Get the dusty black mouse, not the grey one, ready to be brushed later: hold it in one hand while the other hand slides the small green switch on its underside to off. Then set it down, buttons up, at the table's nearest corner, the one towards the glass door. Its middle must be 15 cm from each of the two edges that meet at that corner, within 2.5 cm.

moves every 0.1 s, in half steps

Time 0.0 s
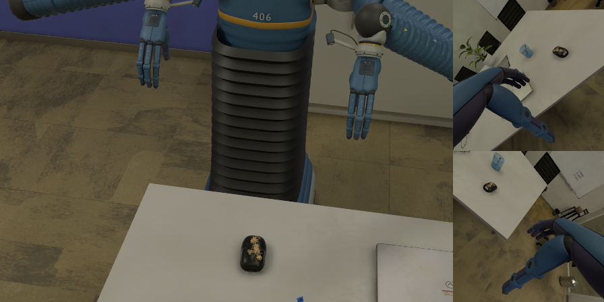C536 R457737660500600500483500401116t515473639i523611642m506611642r489611637e356724735 L579743616500600500517500599116t515527639i523389642m506389642r490388637e680751686

R499496503 L499496503t502499500i500496499m500496500r500496500
Lt499494502i501486495m499487498r498487496
Lt495495500i501486495r498487496
Lt492491502i501486494m500489498r498489497
Lt494493501i501490495m500493499r499494499
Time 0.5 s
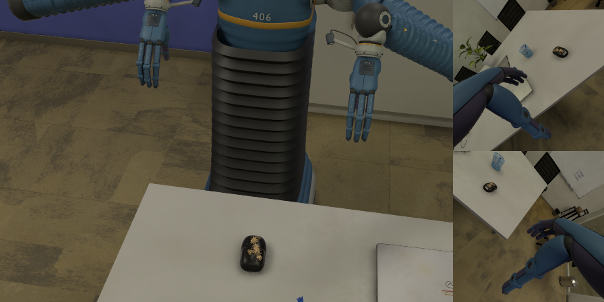C536 R457737660500600500483500401116t515473639i523611642m506611642r489611637e356724735 L579743616500600500517500599116t510519640i524373636m505375640r487374634e680751686

Lt497495502m500494500r500495499
Lt500496502m500495500r500495499
Lt500494502m500495500r500495499
Lt501493502m500495500
Lt501493501m500495499
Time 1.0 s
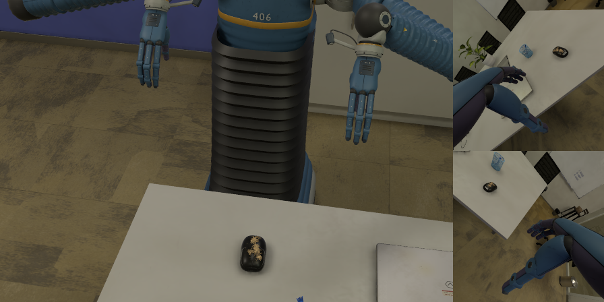C536 R457737660500600500483500401116t515473639i523611642m506611642r489611637e356724735 L579743616500600500517500599116t509510643i525368633m505366640r487367632e680751686

Lt501492502m500496499
Lt501492502
Lt501492502m500499500
Lt501493501
Lt501492501
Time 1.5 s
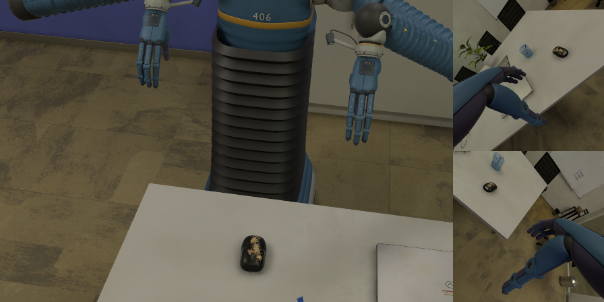C536 R457737660500600500483500401116t515473639i523611642m506611642r489611637e356724735 L579743616500600500517500599116t510499646i525368633m505363639r487367632e680751686

Lt501492501
L500494504t501492501
Lt501492501
L499494503t501493501
Lt501493501
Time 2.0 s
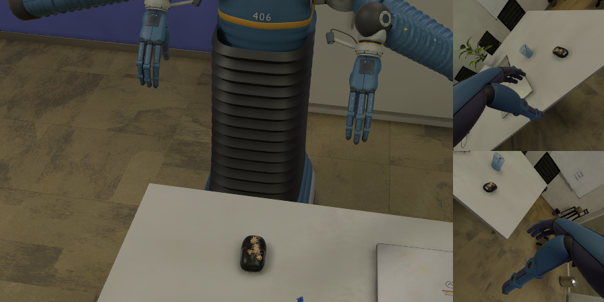C536 R457737660500600500483500401116t515473639i523611642m506611642r489611637e356724735 L579743616500600500517500599107t512487647i525368633m505363639r487367632e680751686

Lt501493500
L497498499500502500500t501493500
L485506483500512500500t501494500
L472516465503526501500t501494500
L464524454503534501500t501494500
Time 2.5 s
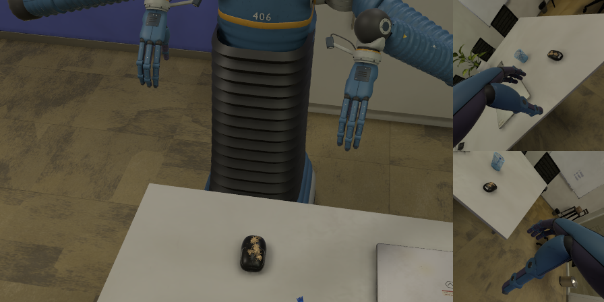C536 R457737660500600500483500401116t515473639i523611642m506611642r489611637e356724735 L575745611500600502530498595097t514477647i525368633m505363639r487367632e677752684

L459526450503536501500t501494500
L458526448504538502500t501495500
L458528448502538503500t501495500
L458528448501538502500t501496499
L460526447503538501500t501496499
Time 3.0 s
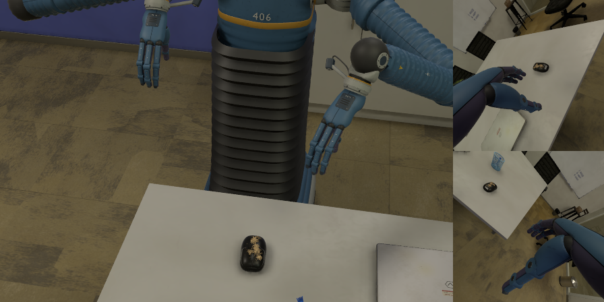C536 R457737660500600500483500401116t515473639i523611642m506611642r489611637e356724735 L564754596500600505561496579089t515469647i525368633m505363639r487367632e667758676

L460526447503536501500t500496499
R501498502 L458528448502536503500t500496500
L457528447502538503500t500496500
L457528447501538502500t501496500
L457528447503536501500t501496500
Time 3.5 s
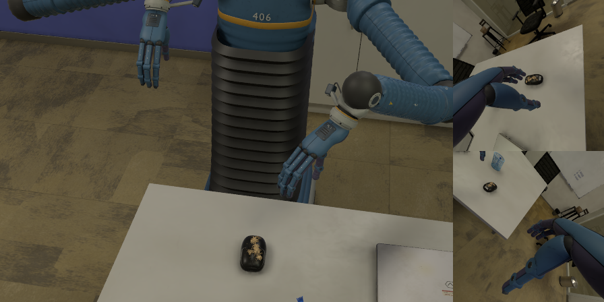C536 R457737660500600500483500401116t515473639i523611642m506611642r489611637e356724735 L552762581501600508585495552083t516464647i525368633m505363639r487367632e651761667

L459530446503536501500t501496500
L457528444501538502500t501496499
L456530445501538502500t501496499
L456532445503538501500t501496499e407482464
L456532445503536501500t500496500e400474464
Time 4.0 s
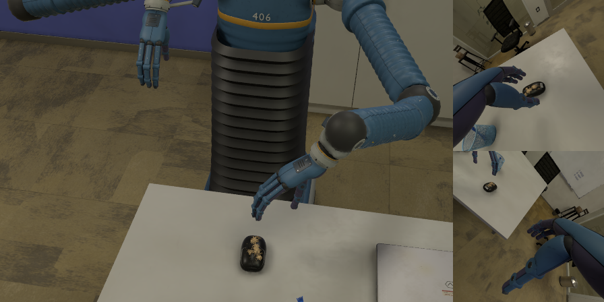C536 R457737660500600500483500401116t515473639i523611642m506611642r489611637e356724735 L541772565503599511598495519077t517457646i525368633m505363639r487367632e629759658

L457532444501536502500t500496500e392470466
L456532445501534502500t500496499
L461532449500530500500t500501500
R501496502 L466528458500524500500t499508500
L481514476500514500500t499510500
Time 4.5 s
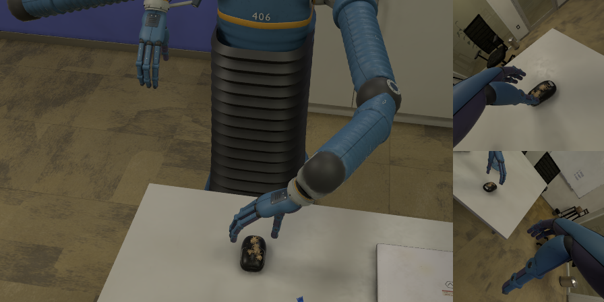C536 R457737660500600500483500401116t515473639i523611642m506611642r489611637e356724735 L530781552505599513600496492077t516458646i525368633m505363639r487367632e600749650

Lt499505500
Lt501496500
L505498504t501496500
L502502503t501496500
L501520502t501496499
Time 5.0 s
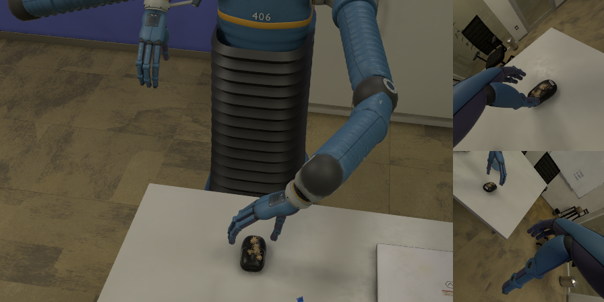C536 R457737660500600500483500401116t515473639i523611642m506611642r489611637e356724735 L530782551505599512599496491077t517458646i525368633m505363639r487367632e598748650

L501538502
L504550502499500498500t500496499
L504550502t500496499
L502544503
L502536503t501496499
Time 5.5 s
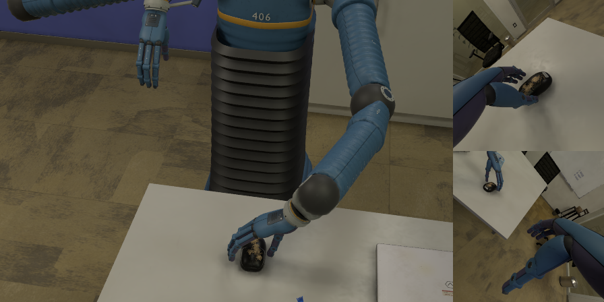C536 R457737660500600500483500401116t515473639i523611642m506611642r489611637e356724735 L530795551506599512599495491071t517452644i525368633m505363639r487367632e597754651

L502524503t501497500
L502518503t501497500
L502508503t500500501
Lt499504500
Lt500501499
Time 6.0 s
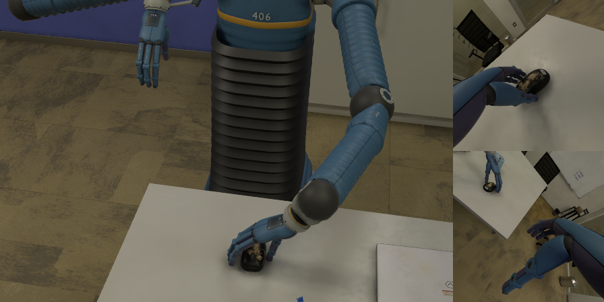C536 R457737660500600500483500401116t515473639i523611642m506611642r489611637e356724735 L530798551506599511599495491070t518450644i525368633m505363639r487367632e597756651

Lt501496499
Lt501496500
L502498503
L502494503t500496499
Lt500497498
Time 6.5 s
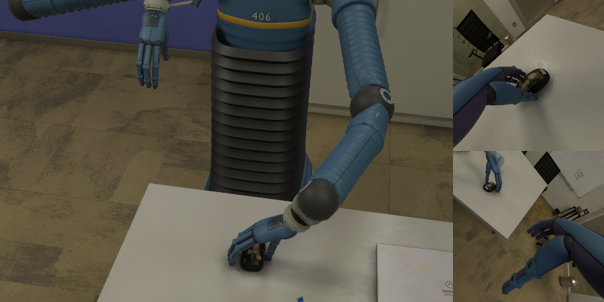C536 R457737660500600500483500401116t515473639i523611642m506611642r489611637e356724735 L530798551506599512599495491066t518447644i525368633m505363639r487367632e597756651

Lt500497498
Lt499505501
Lt500501501
L501496502
Lt500503501
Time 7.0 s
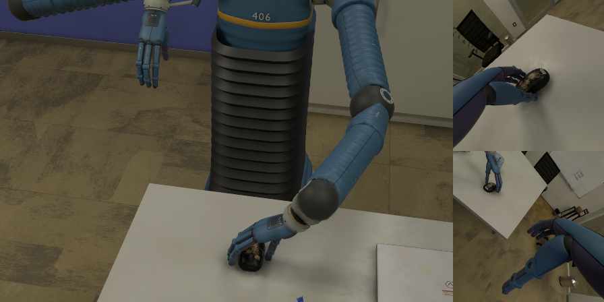C536 R457737660500600500483500401116t515473639i523611642m506611642r489611637e356724735 L530798551506599511599495491066t518447644i525368633m505363639r487367632e597756651

Lt499510502
Lt498511502
Lt499505501
Lt500498499
L502496503t501496499
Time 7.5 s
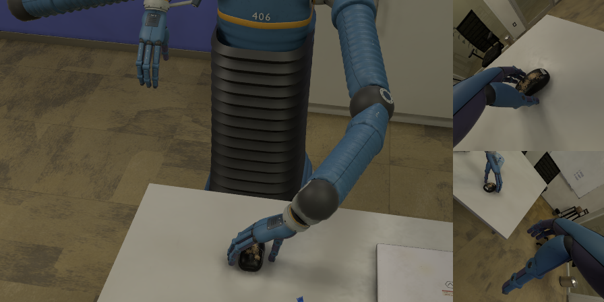C536 R457737660500600500483500401116t515473639i523611642m506611642r489611637e356724735 L530798551506599511599495491074t517455645i525368633m505363639r487367632e597756651

Lt501496499
Lt501496500
Lt501496499
Lt500498500
L504496502t499502500
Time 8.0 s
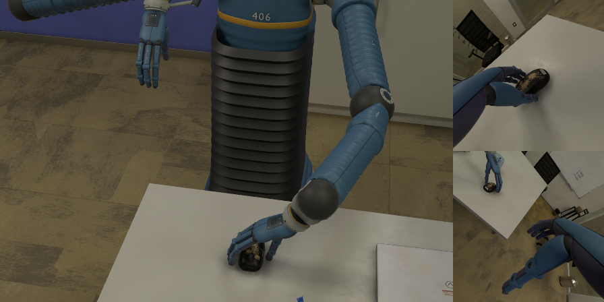C536 R457737660500600500483500401116t515473639i523611642m506611642r489611637e356724735 L530798552506599511599495491069t518450644i525368633m505363639r487367632e597756651

Lt499502501
L504496502t499505501
Lt500501500
Lt500502500
Lt502487496i499510505m500509502r501508503
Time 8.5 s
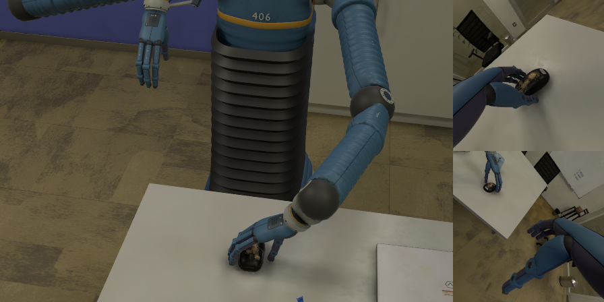C536 R457737660500600500483500401116t515473639i523611642m506611642r489611637e356724735 L530798551506599511599495491072t517453645i525368633m505363639r487367633e597756651

Lt502489497i499514506m501512504r502512505
Li499514506m501511504r502511504
Lt501492498i499514505m501510502r501508502
Lt500494498i499514504m500511502r500506501
Lt500494498i499514504m500510502r500506501
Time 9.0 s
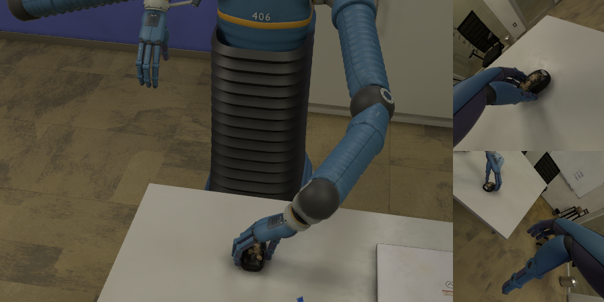C536 R457737660500600500483500401116t515473639i523611642m506611642r489611637e356724735 L530798551506599511599495491052t518447644i524381639m506379643r489381637e597756651

L504498502500502500500t500489496i499514504m500507502r500507501
Lt501486496i499514504r501507501
Lt502482494i499514504r501507501
L502500503t503476491i500514504r501507501
hold
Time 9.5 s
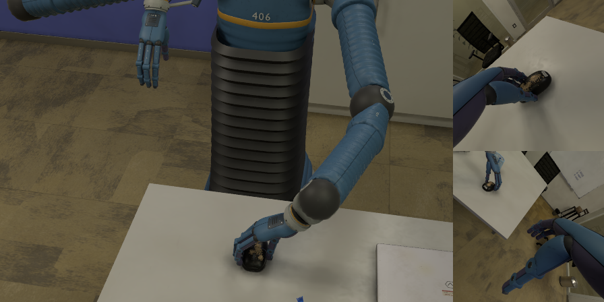C536 R457737660500600500483500401116t515473639i523611642m506611642r489611637e356724735 L530797551506599511599495490051t517449644i523383640m506381644r489384637e597756651

hold
Rt506504502i500503499m500501500 Lt505475490i500512503r500504500
Rt535525504i501515495m500511500r500504500 Li500514504r500507501
Rt566563492i503534483m499530496r498516497 Lm500505501r500508501
Rt566598468i503537479m499544489r496529492 Lt501476491r500511502
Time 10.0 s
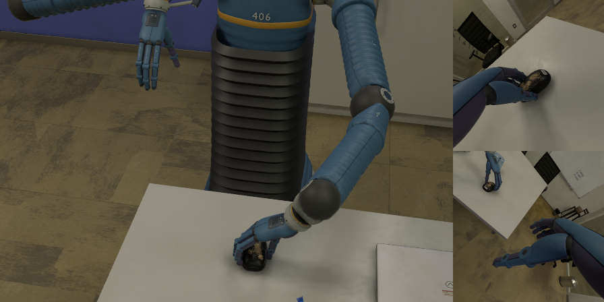C536 R457737660500600500483500401106t568512639i525635632m506632641r488622636e356724735 L530797551505599511599496490051t520447644i523381640m506381644r489384636e597756651

Rt525613447i503531478m498543481r494539482 Lt499477491r500513502
Rt483589452i501516486r495528484 Lt497476490r501513503
Rt470549473i501510490m499513488r497516488
Rt484514494i498500500m500503496
Rt495493507i492472522m499476515r500491507 Lt507476491r501503501
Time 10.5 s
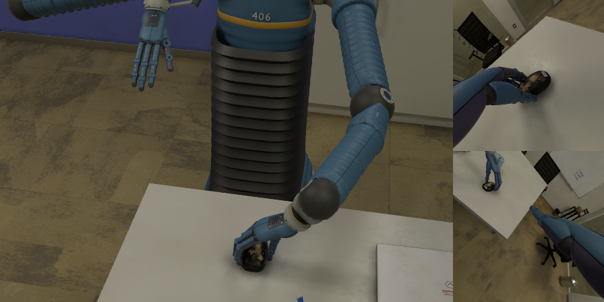C536 R457737660500600500483500401031t567617586i526658614m504667622r483657618e356724735 L530797552505599512599496490051t515448644i523382640m506381644r489384637e597756651

Rt494474514i487433536m499408521r502441523 Lt509476491r501505501
Rt480458514i490401527m502374478r506388497 Lt510476491r502507502
Rt465446503i497412507m503399441r508390449 Lt505477491i500515504r501510502
Rt465454496i501449496r507436436 Lt499478491r501511503
Rt475470491i501484496r503484459 Lt493477491r500511502
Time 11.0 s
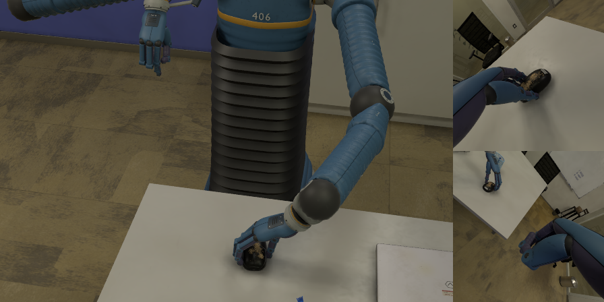C536 R457737660500600500483500401000t529556595i515546644m506534584r491531581e356724735 L530797552505599511599496490051t522448644i523382640m506381644r490386637e597756651

Rt490490492i500495498m500499494r500498489
Rt496495497m500500497r500500493
R505496492500500496500t499498499i500497499r500501494 L502492503500500500500t507476491i500513504r500503500
R508494479499498487500m500500499 L502476503499500503500t510476491m500504501r500504501
R512492465498498478500 L501452506501498509500t512476491i500513503r501506501e510486497
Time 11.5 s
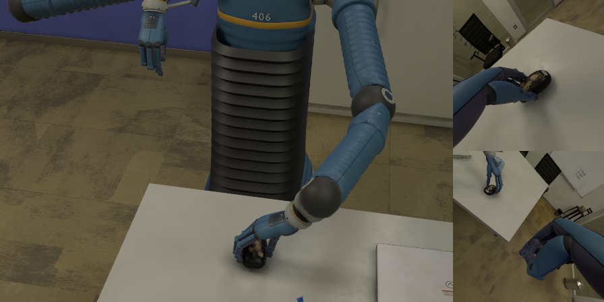C536 R458737656507600500484501401000t522547590i515542642m506534580r491531571e356725735 L530795552504599511599498490051t521447644i523381641m506381644r489385637e598756651

R516492456496498470500 L501430513501498518500t507478492i500515504r501508502e522492498
R520492447496498465500 L502424522502498527500t499479492i500516504r501508502e531508505
R520490444496498465500 L498426529501498534500t492478492r500507502
R520492444496496465500 L498434532502498538500
R520494444495496464500 L499444533502498538500t500478492r500500499
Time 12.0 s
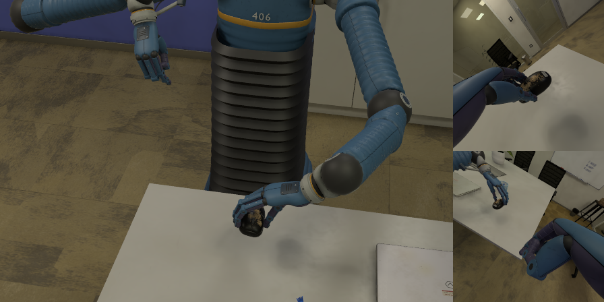C536 R464735641537593498487503401000t522547590i515542642m506534580r491531571e356733734 L528776558476596512596525492051t515449644i522383641m506382644r489385637e610760654

R521496441495498464500 L497448534504500537500t506476491i500513503r500502500
R521494441495498464500 L495452535504500537500t509477492r501504500
R522494443496498463500e514540485 L495456535505498539500t508478492m499504501r501507501
R525494444496498463500e516540484 L495460535505498539500t504479492i499516504m499505501r501508502
R526496443495498464500 L495462535502498538500t499478492r500509503
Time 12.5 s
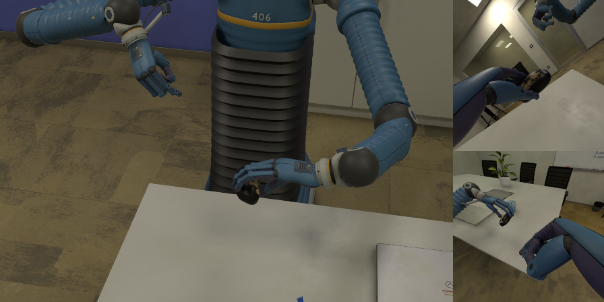C536 R472733625566575497491504400000t522547590i515542642m506534580r491531571e359743731 L524764567445582513582556494050t523447644i522382640m505382644r490387637e617774660

R525496441495498464500 L494462536502498538500
R528498442496496465500 L494466536505500539500e499558526
R528498442496498465500 L494466536505500539500r501499500
R531498442496498463500 L494466536502498538500t500477492r501499499
R533498441496498463500 L490468538502498538500t499477492
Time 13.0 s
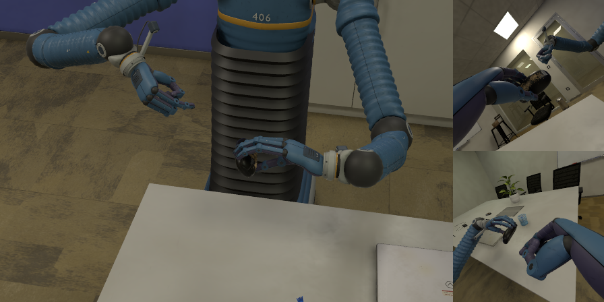C536 R480732609587549498496504400000t522547590i515542642m506534580r491531571e367756724 L521753576420558513558581496051t518448644i522382641m505381644r489384637e618790667

R535498442495498464500e547556465 L490470538504500537500t499477491m500505501r501502499
R539500440495498464500e552556462 L491472536504500537500r501504500
R542498441496498463500 L489470537502500538500t504477491r501507501
R544502441497498464500 L489474537502498538500
R545500446497498467500 L489474537504498537500
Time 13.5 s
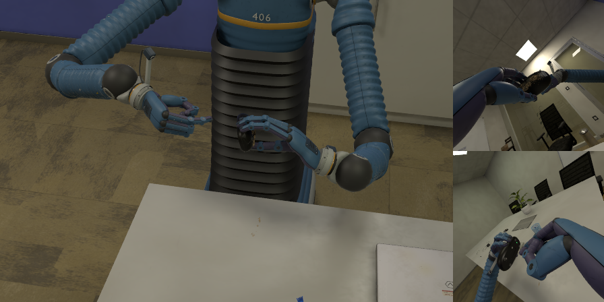C536 R491731592598518500499502400000t522547590i515542642m506534580r491531571e381771714 L517745586405527512527596498051t516448644i522382641m505381644r490385636e609807677

R546500452497498472500 L491474536503500536500
R543500458497500476500 L492478530501500530500
R539500468498500480500 L492482526501500525500
R527498479499500487500 L494486517501500518500e471518517
R514498492
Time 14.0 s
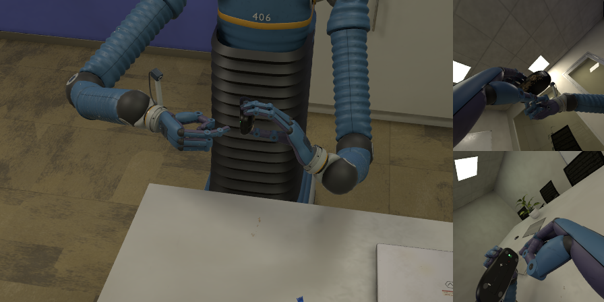C536 R501731583600501501501500400000t522547590i515542642m506534580r491531571e396782706 L515740592401505512505600500051t517448644i522382641m505381644r490385636e597817685

R504496500499502498500
hold
hold
hold
hold
R500492504 L499496503
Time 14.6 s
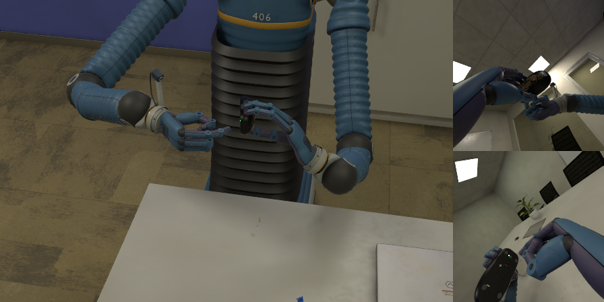C536 R501731583600500500500500400000t522547590i515542642m506534580r491531571e397782706 L515740592401505512505600500051t517448644i522382641m505381644r490385636e597817685

hold
R502494503
hold
hold
R507492508500498496500
R512488512499496494500
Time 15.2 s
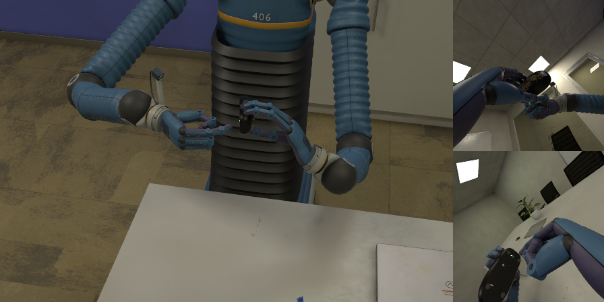C536 R502730584600498501501500400000t522547590i515542642m506534580r491531571e397782706 L515740592401505512505600500051t517448644i522382641m505381644r490385636e597817685

R517482513499498494500 L501496502
R521478511500498496500
R519482509501498497500
R516490507
R509494504
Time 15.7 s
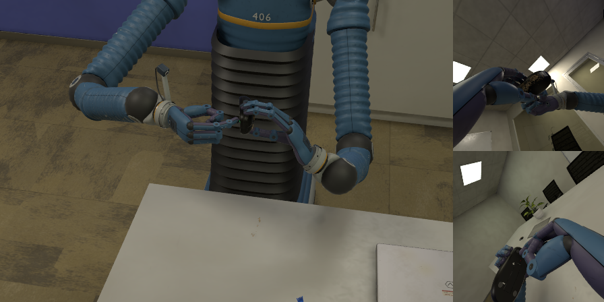C536 R506727586600496503503500400000t522547590i515542642m506534580r491531571e399783705 L515739592401505512505600500051t517448644i522382641m505381644r490385636e597817685

R506496503
hold
hold
hold
R504500502i500501500
R504504502
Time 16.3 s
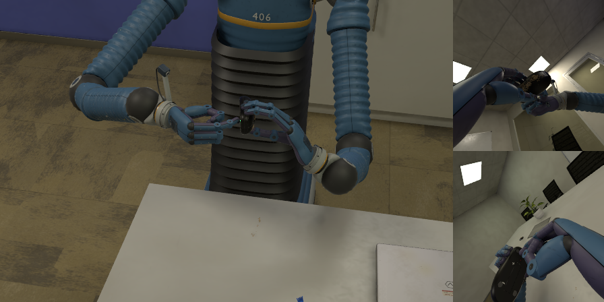C536 R506727586600496503503500400000t522547590i516541642m506534580r491531571e399783705 L515739592401505512505600500051t517448644i522383641m505381644r490385636e597817685

R504508502
R504508502
R504508502
R504508502i499502501
R504508502
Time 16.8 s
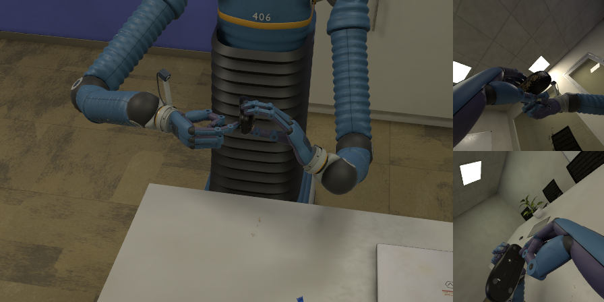C536 R506730586600495503503500400000t522547590i516541641m506534580r491531571e400785706 L515740592401505512505600500051t517448644i522383641m505381644r490385636e597817685

R504504502i499503501
R502500503e503502498
R495498503i499503502e500502500
R486500499e503506501
R480502493e507508500
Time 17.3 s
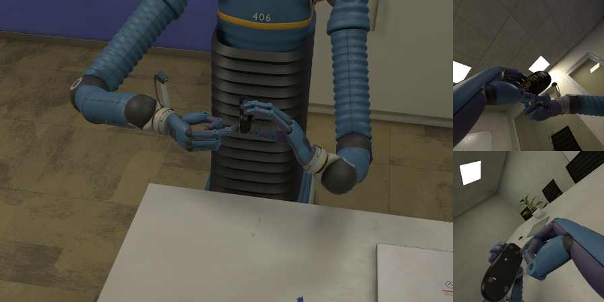C536 R504732585600496503503500400000t522547590i515544643m506534581r491531571e399786707 L515740592401505512505600500051t517448644i522383641m505381644r490385636e597817685

R477500488i500499499e509506499
R481498491e510506497
R487498494e508506498
Re507504496
hold
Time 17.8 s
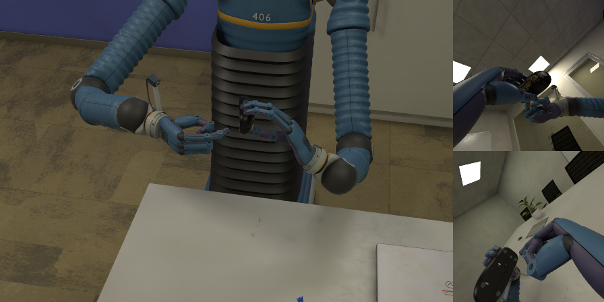C536 R500732583600496503503500400000t522547590i515542642m506534581r491531571e399786707 L515740592401505512505600500051t517448644i522383641m505381644r490385636e597817685

hold
R466496513500502512500 L497500499499500491500
R433494524502502522500 L492504495499502482500
R414490535501502530500 L486504492498504473500
R416496543501502534500e421442540 L482512490497504467500
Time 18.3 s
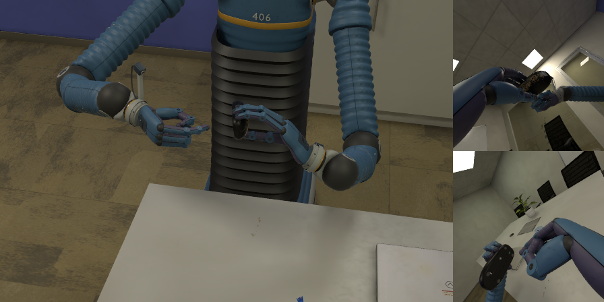C536 R486733588599512501501501400000t522547590i515542642m506534581r491531571e389780712 L512742590403520514520598498051t517448644i522383641m505381644r490385636e601813681

R420494550503504536500e422436544 L486514488497504464500
R429494553504504537500 L483516487496504463500
R439492557504502537500 L483516487495504461500
R444494559504502537500 L482518485497502460500
R450494560504502537500 L480518486498502462500
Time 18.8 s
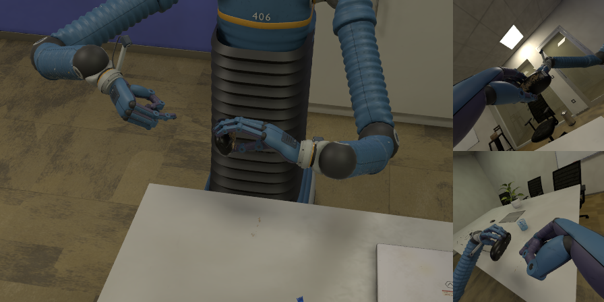C536 R468734603590544498496503400000t522547590i515542642m506534581r491531571e369763725 L507750586417553516553585495051t517448644i522383641m505381644r490385636e610798671

R453494562504502537500 L481518488496504463500
R458494567504504537500 L479520489496504463500e503436461
R461492567503504536500 L478522487495504461500
R464494568503502536500 L478524487495504461500
R466494569504502537500e470454536 L476526486498504462500
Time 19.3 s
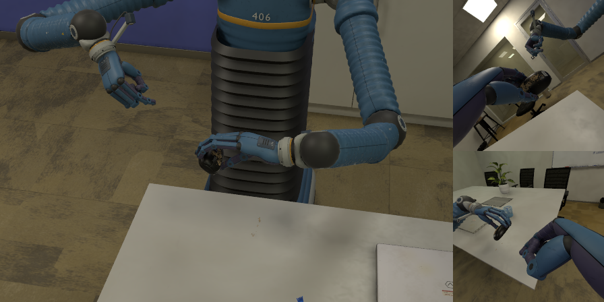C536 R455735620570571497492504400000t522547590i515542642m506534581r491531571e357750737 L502759583442580518579560490051t517448644i522383641m505381644r490385636e611782662

R469494569504502537500e474454534 L476532486498504462500
R472494570504502537500 L476534486495504461500
R473496569504502537500 L477538485495504461500
R474496571504502537500 L476544486496504463500
R476498573505502536500 L473552486496504463500
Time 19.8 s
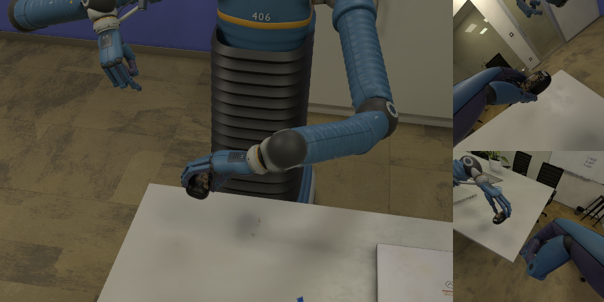C536 R445736639542591497487502401000t522547590i515542642m506534581r491531571e350739747 L497772578475595518595528485051t517448644i522383641m505381644r490385636e602768655

R478496573505504536500 L473562486495504464500
R480496572504504537500 L474570487496504465500
R482498571503502536500 L478578490497502472500e443480494
R483498566503502533500 L483572491498502480500e455492499
R488498558504502530500e494480513 L491558493497502490500
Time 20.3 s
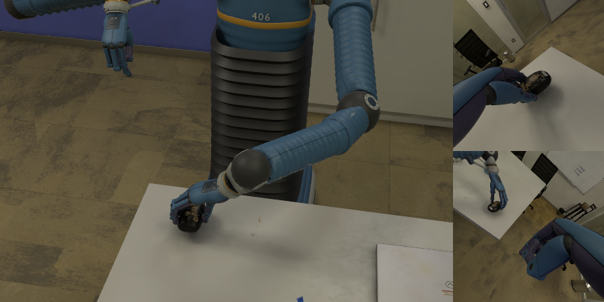C536 R437737657512599498484500401000t522547590i515542642m506534581r491531571e347732754 L492792575501599517598502482051t517448644i522383641m505381644r490385636e589761653

R492498549504502526500 L496538498498500497500
R493496539504500519500 L500518500
R497496523503500510500 L502510503
R501498509 L502508503
hold
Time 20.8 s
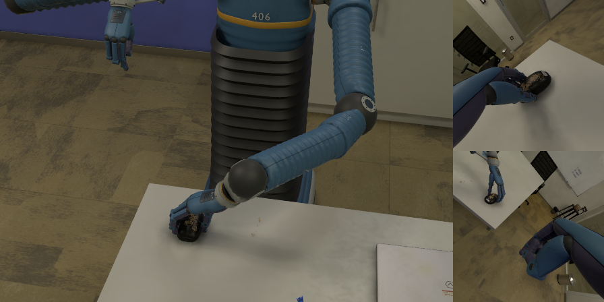C536 R434738664500600500483500401000t522547590i515542642m506534581r491531571e346729756 L491798574502599516598501482051t517448644i522382641m505381644r490385636e588763653

R503496501500500500500
R503496501
L501498502
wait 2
R503496501
R504496500
hold
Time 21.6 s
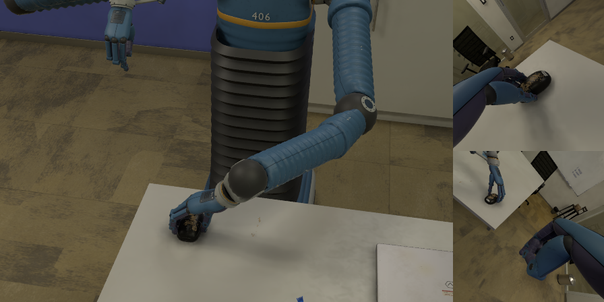C536 R435738664500600500483500401000t522547590i515542642m506534581r491531571e346729756 L491798574502599516598501482051t517448644i522382641m505381644r490385636e587763653

hold
hold
Lt497528503i501486494m499488497r498487496
Lt500532503m499485495r496486495
Lt503534503i502486494m499485495r495486495
Lt503522502i502489494m500490497r498493498
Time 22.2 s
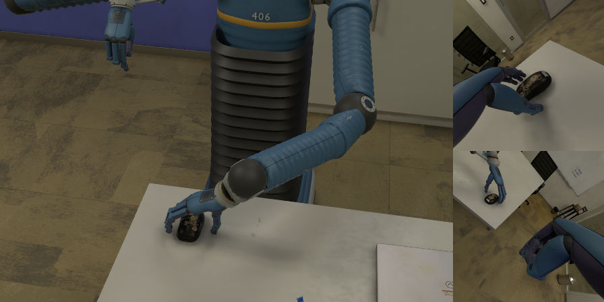C536 R435738664500600500483500401000t522547590i515542642m506534581r491531571e346729756 L491798574502599516598501482094t519477647i523368635m504366640r486371631e587763653

L504500502t502505501i501497498m501496500r501498501
Lt497499501m501498501r502499501
Lt493497500i499503502r501498501
Lt489497499
Lt487497499
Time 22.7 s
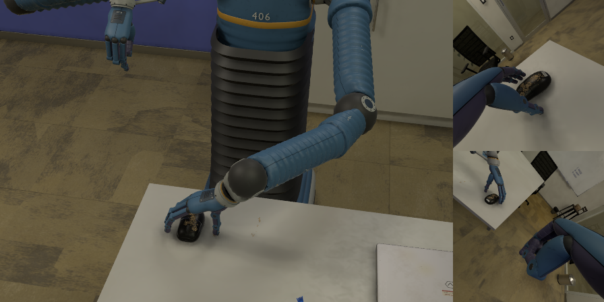C536 R435737664500600500483500401000t522547590i515542642m506534581r491531571e346729756 L491797574502599516598501483098t513478648i523367634m505363640r487367632e587763653

Lt489497499
Lt495499499
Lt504500500
L501498502t513502501
L501480502t513501501
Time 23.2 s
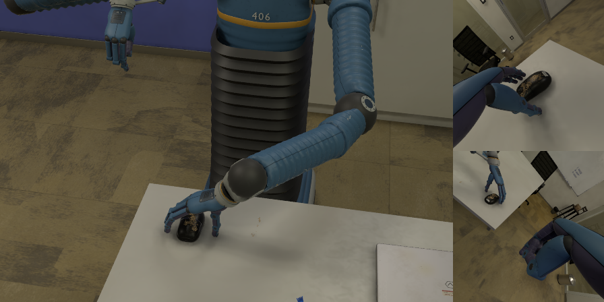C536 R435738664500600500483500401000t522547590i515542642m506534581r491531571e346729756 L491797574502599516598501482098t514479648i523367634m505363640r487367632e587763653

L502456503t513501501
L507428508t503501500i501500500
L513412513t497500500
L519406521t494500499i501500499m500500499
L527410533e531476493
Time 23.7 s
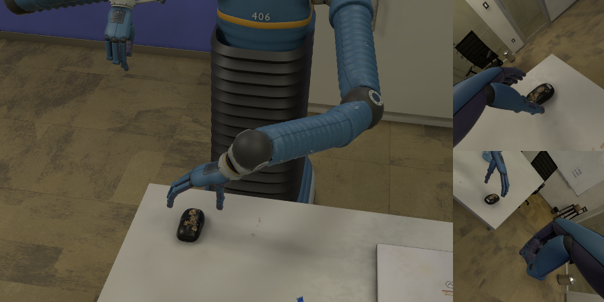C536 R435737664500600500483500401000t522547590i515542642m506534581r491531571e346729756 L494778578502599515598501482098t517479648i524368634m505363640r487367632e591758652

L536418546t498500500
L544428555
L546444561
L545458560
L540472553
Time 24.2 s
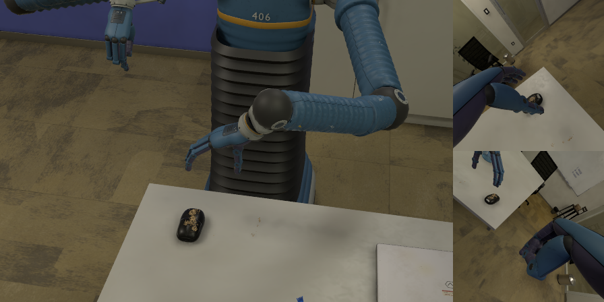C536 R435737664501600500483500401000t522547590i515542642m506534581r491531571e346729756 L505762592502599515598501482098t515479648i524367633m505363639r487367632e607758653

L534480542
L520490526
hold
L502496503
hold
